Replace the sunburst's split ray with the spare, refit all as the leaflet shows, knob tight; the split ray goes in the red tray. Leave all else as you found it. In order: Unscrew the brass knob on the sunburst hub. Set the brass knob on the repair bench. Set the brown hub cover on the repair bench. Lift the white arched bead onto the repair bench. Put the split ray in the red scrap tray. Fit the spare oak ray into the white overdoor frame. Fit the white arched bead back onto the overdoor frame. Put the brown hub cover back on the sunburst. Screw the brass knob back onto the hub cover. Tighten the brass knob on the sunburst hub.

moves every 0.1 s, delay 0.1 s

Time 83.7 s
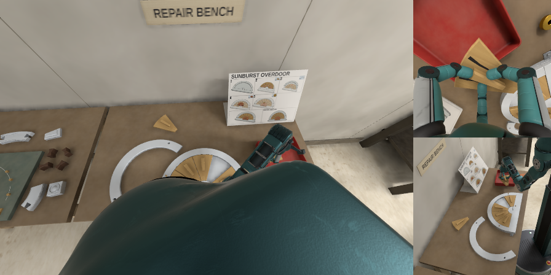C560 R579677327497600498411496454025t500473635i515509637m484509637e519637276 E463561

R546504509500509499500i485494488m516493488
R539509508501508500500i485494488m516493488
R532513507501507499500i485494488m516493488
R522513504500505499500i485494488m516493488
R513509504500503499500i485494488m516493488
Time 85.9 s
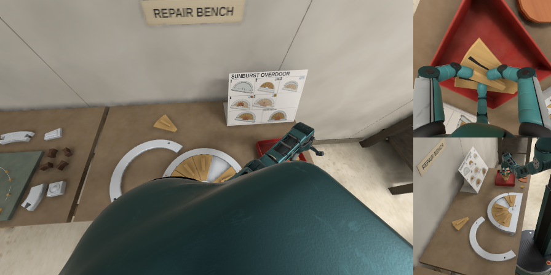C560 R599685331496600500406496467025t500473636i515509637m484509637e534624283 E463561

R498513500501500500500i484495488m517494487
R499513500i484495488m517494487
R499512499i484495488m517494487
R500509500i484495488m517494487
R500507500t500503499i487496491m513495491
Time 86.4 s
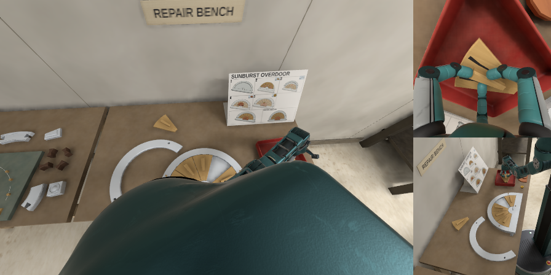C560 R599692331496600501406496467025t500473636i515509637m484509637e534624283 E463561

Rt500501499i495498497m505498497
R500501500t500499500i501500500m499500500
Rt500499500i501501500m499501500
Rt500498500i502501500m498501500
Rt500497500i503501500m498501500
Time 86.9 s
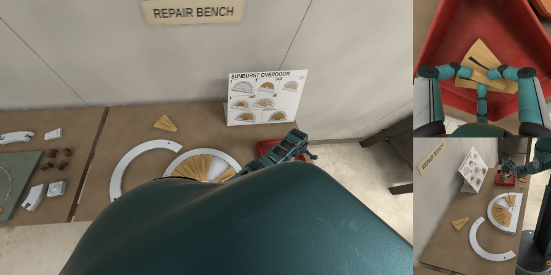C560 R599694331496600501406496467028t500471636i516509637m483510637e534624284 E463561

Rt500496500i504502500m496502500
Rt500499500i506504500m494503500
Rt500503501
R500499500t500501501i506504500m494504500
R500496500t500499501i505503500m495503500
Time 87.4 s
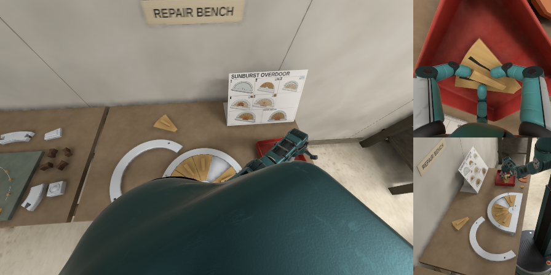C560 R599694331496600501406496467039t500470637i523513637m477513637e534624283 E463561

R499491500t500498500
R495486501500499500500
R491483502500498500500
R484485505500497500500
R477489507499495500500
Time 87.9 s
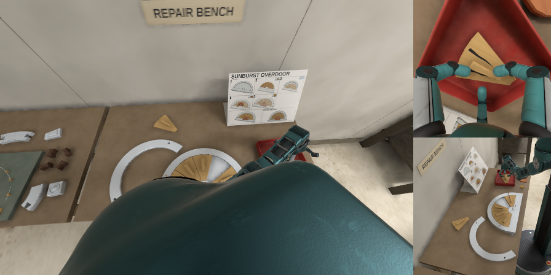C560 R595687332496600501406497465046t500469637i527516637m473515637e531627282 E463561

R470494509499494500500
R464498511500493500500
R457500513500491500500
R452500515500490500500
R448500516500489500500
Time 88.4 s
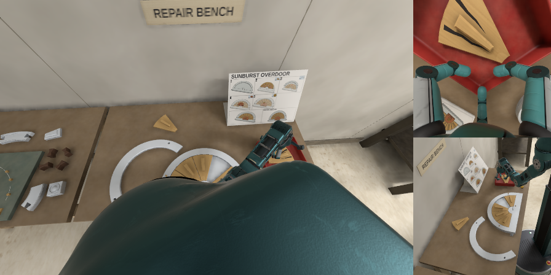C560 R575685338497600500413498451046t500468637i527516637m473515637e518635280 E463561

R444500517500489501500
R440501518500488501500
R437501519500487500500
R434500520500486500500
R432500521500486500500
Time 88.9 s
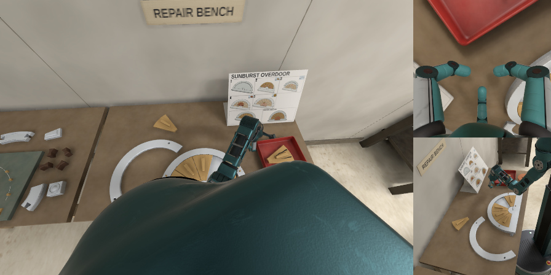C560 R542685348498600499426498432046t500468637i527516637m473515637e503641278 E463561

R431500521500486501500
R431500521500486501500
R430500522500486500500
R430500522501486500500
R431500521501486501500
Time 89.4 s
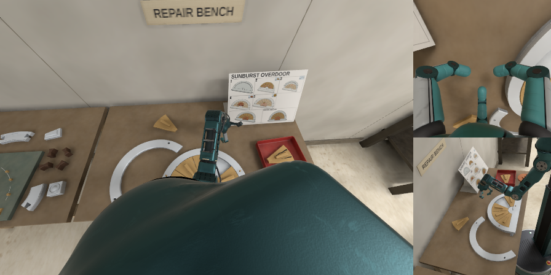C560 R505685360499600499446499416046t500468637i527516637m473515637e490641281 E463561

R432500520500486501500
R434500520500486500500
R436500520501487500500
R440500519501488501500
R443499518501488501500
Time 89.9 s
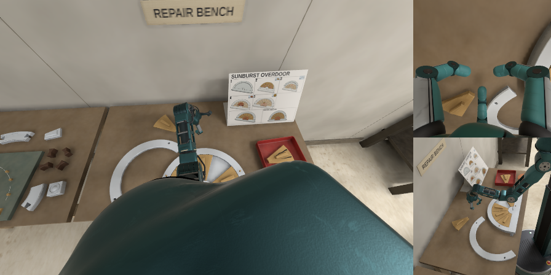C560 R470685371500600499469499405046t500468637i527516637m473515637e477636290 E463561

R447499516501489501500
R451499514501490500500
R457500513500491500500
R462500512500493501500
R469499510501494501500
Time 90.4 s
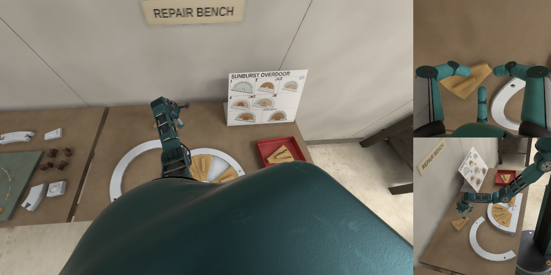C560 R445685378500600499486499401046t500468637i527516637m473515637e466626300 E463561

R475499507501495500500
R483500505501496500500
R489500503
R495500502
hold
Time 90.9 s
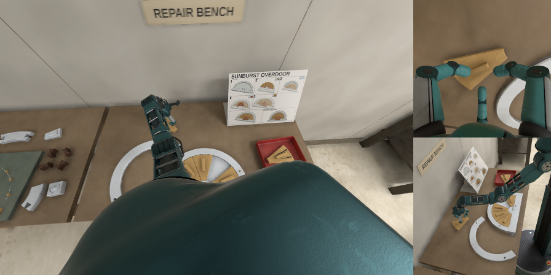C560 R436685381500600500492500400046t500468637i527516637m473515637e461621303 E463561

hold
hold
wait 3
R501502500
R501504500
R501507500499499500500
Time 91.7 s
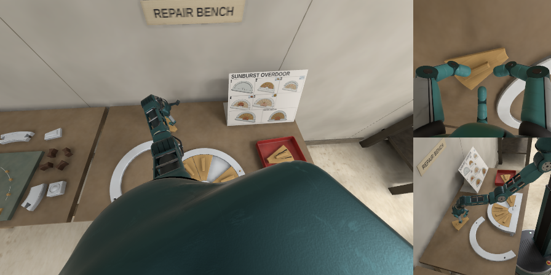C560 R436686381500600500492500400046t500468637i527516637m473515637e461621303 E463561

R500508500
R500511500
R500513500
R500513500
R500511500t500501500i497498500m503498500
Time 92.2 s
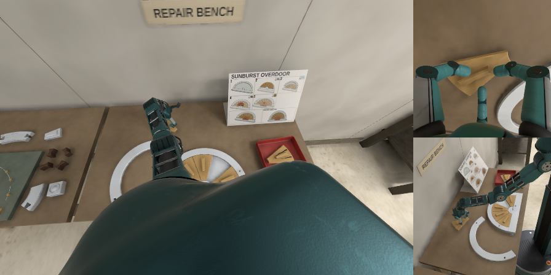C560 R436692381500600499493499400046t500468637i527516637m473515637e460618305 E463561

R500509500t500504500i495497500m505497500
R500506500
R500503500t500505500i495497500m505497500
Rt500505500i495497500m505497500
Ri495497500m505497500
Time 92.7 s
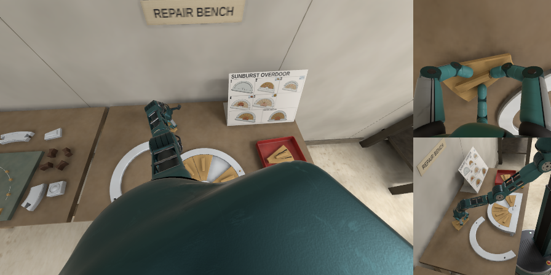C560 R436695381500600499493499400032t500475637i521512637m480512637e460617306 E463561

Rt500503500i500500499m505497500
Rt500504500m505497500
Rt500504500m505497500
Rt500504499m505497499
Rt500504499m503498499
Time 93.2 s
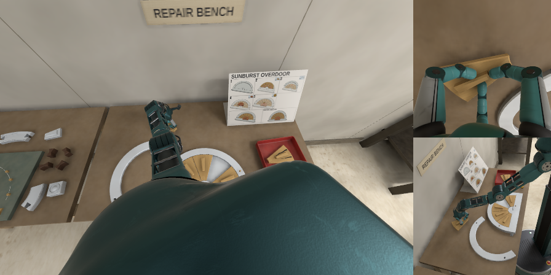C560 R436695381500600500493499400022t500480637i520512636m487508637e460617306 E463561

Rt500504500m500500499
Rt500501499i497498499m504498498
Rt500505496i492495495m509495493
Rt500508493i487493492m514492489
Rt500508494i491495494m513493490
Rt500507496i494497497m511494493
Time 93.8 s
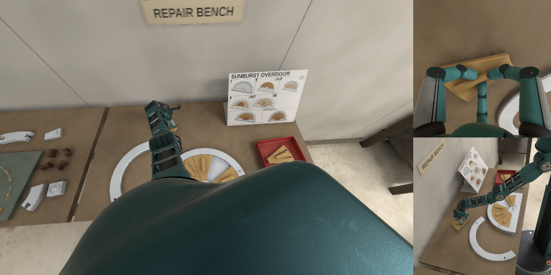C560 R436695381500600500493500400018t500481636i516509634m487507636e460617306 E463561

hold
hold
R500496500t500507495m510494492
R501491499
R503485496500502500500
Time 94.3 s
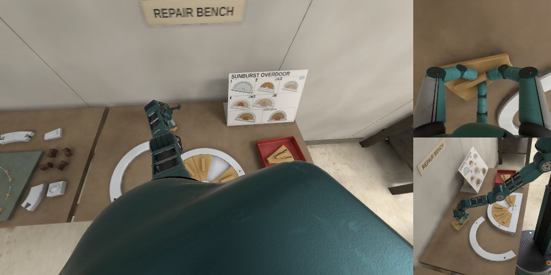C560 R436693381500600500493500400017t500481636i515509634m488507637e461618305 E463561

R507481492500505500500i497499499m510493492
R513477487501508500500m511493491
R519477480501512501500m511492491
R525480473500516501500t500508494i497498498m512492490
R530484469500518501500t500509494i495497498m513491489
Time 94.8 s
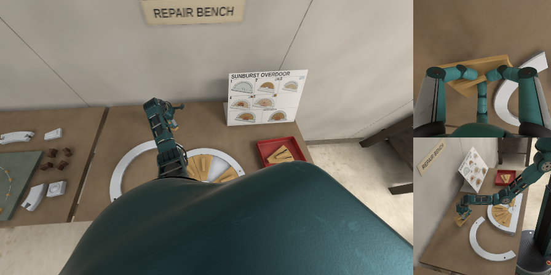C560 R444682372499600501475501403016t500481636i515508633m488507637e466631294 E463561

R533491465500521501500t500510493m514490488
R536497462500523500500m514490488
R539500459501525500500m513490488
R541500457501526500500m513490487
R543500455501527500500m513489487
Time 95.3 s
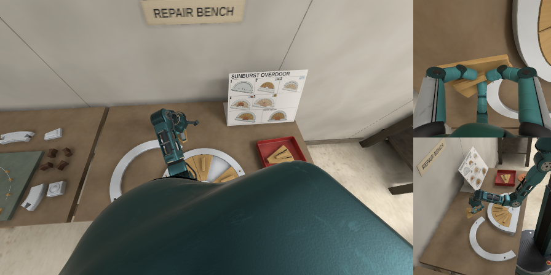C560 R464679352498600505437502422016t500481636i514508634m488507637e475643276 E463561

R543500455501528500500m513489487
R543501455501528500500m513489487
R542501456501527500500m513489487
R541501457500526499500m513489487
R539501459500525499500t500510492m513488487
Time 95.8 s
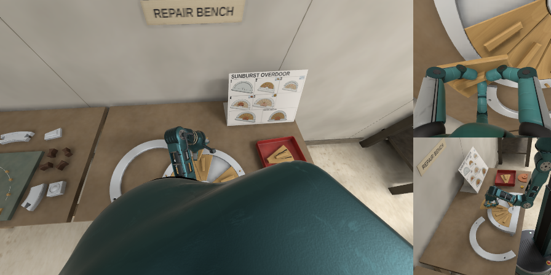C560 R486679328500600508408503462016t500481636i514508634m488507637e484648258 E463561

R535501463501523499500i496498498m513488486
R532501467501521499500m513488486
R528503471500518499500m513488486
R523506476500514499500m513488486
R517510482500510499500t500511492i497498499m513488486
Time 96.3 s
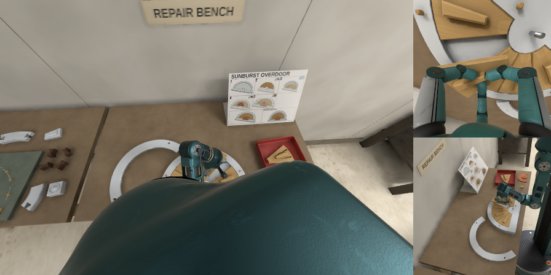C560 R502681311503600509400504497016t500481636i514508634m488507637e487649244 E463561

R511513488500507499500m513488486
R505512494500504499500m513487486
R502509498m513488486
R501505500m513487486
Ri498499500m513487486
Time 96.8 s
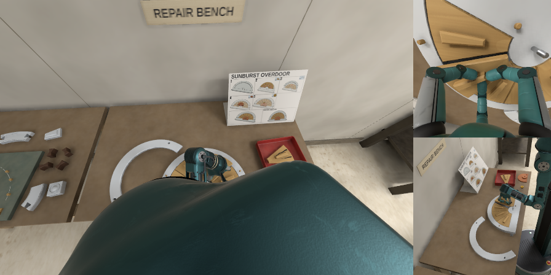C560 R505686307505599509400505504016t500481636i514508634m488507637e487649240 E463561

Rm513487486
Rm512487486
Rm512487486
Rm512487486
Rt500510492m512487486
Rm512487486
Rt500511492i499499500m512487486
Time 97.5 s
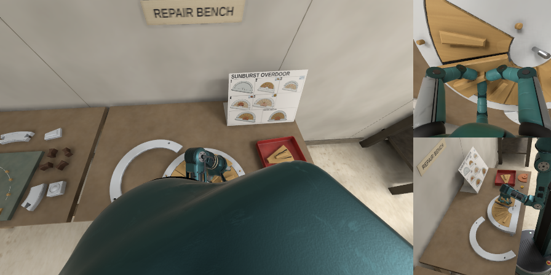C560 R505686307505599509400505504016t500481636i515508635m488507637e487649240 E463561

Rm512487486
Rm512487486
Rm512487486
R499500500501501500500m512487486
R498501500i499500500m512486486
R497502499502502501500m512486486
R497502498503502501500m512486486
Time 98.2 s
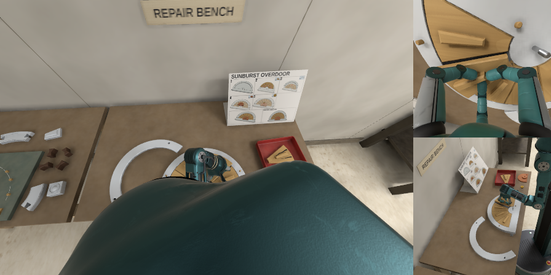C560 R505686307505599510400505505016t500481636i515508635m488507637e487649239 E463561

R497502499503502501500m512486486
R498502500m512486486
R499503500501501500500m512486486
R500505500m512486486
R500506500m512486486
